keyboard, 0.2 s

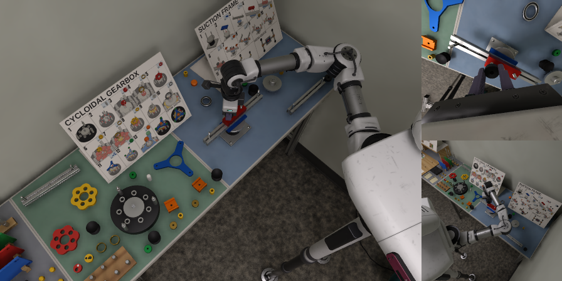R 77 1059 647, 0 100 0, 8 0 100, 29. Base. Camera 1227, 1 89 45, 100 -1 0

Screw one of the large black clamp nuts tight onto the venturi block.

> a2 f1 x29
